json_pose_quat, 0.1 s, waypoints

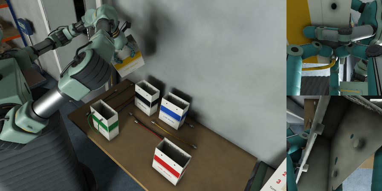R 560 -7 1334, 41 22 -88, -8 -96 -28, 67, tips 0 -46 147, 32 23 145, -27 28 145. L 516 34 1361, 3 -96 -28, 8 -28 96, 7, tips 0 10 131, 10 -6 131, -11 -5 131. Base. Camera 227 -730 1801, 40 62 -68, 87 -49 6
{"right": {"position": [0.560, -0.007, 1.334], "rotation": [0.130, -0.968, 0.071, -0.204], "gripper": 0.067, "thumb": [0.000, -0.046, 0.147], "index": [0.032, 0.023, 0.145], "middle": [-0.027, 0.028, 0.145]}, "left": {"position": [0.516, 0.034, 1.361], "rotation": [0.600, 0.799, 0.041, -0.013], "gripper": 0.007, "thumb": [0.000, 0.010, 0.131], "index": [0.010, -0.006, 0.131], "middle": [-0.011, -0.005, 0.131]}, "base": [0.000, 0.000, 0.000]}

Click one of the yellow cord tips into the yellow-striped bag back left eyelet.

{"right": {"position": [0.559, 0.000, 1.338], "rotation": [0.121, -0.969, 0.061, -0.206], "gripper": 0.052, "thumb": [0.000, -0.038, 0.146], "index": [0.026, 0.015, 0.144], "middle": [-0.024, 0.014, 0.143]}, "left": {"position": [0.516, 0.046, 1.363], "rotation": [0.596, 0.802, 0.039, -0.016], "gripper": 0.006, "thumb": [0.000, -0.006, 0.118], "index": [-0.012, 0.007, 0.110], "middle": [0.012, 0.007, 0.110]}}
